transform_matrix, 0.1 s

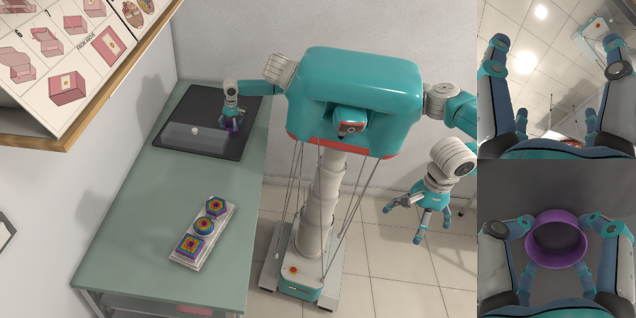R -133 -514 883, 1 0 -100, 62 -78 0, 70, tips 0 -42 123, 42 0 123, 0 42 123, -42 0 123. L 473 213 1222, 0 0 -100, 0 -100 0, 126, tips 0 73 123, 73 0 123, 0 -73 123, -73 0 123. Base. Camera 1115 -58 1929, -68 -23 -69, -32 95 1
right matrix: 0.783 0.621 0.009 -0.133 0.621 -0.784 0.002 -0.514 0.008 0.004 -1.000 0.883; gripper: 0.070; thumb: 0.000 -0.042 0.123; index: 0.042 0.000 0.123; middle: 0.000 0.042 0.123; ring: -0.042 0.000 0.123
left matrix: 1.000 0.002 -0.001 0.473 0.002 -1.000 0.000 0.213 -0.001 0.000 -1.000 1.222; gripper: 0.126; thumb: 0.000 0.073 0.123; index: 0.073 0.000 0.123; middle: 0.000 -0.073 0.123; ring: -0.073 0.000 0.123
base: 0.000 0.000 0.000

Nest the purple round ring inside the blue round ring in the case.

right matrix: 0.784 0.621 0.008 -0.132 0.621 -0.784 0.002 -0.514 0.008 0.004 -1.000 0.891; gripper: 0.055; thumb: 0.000 -0.037 0.122; index: 0.032 0.000 0.121; middle: 0.000 0.032 0.121; ring: -0.032 0.000 0.121
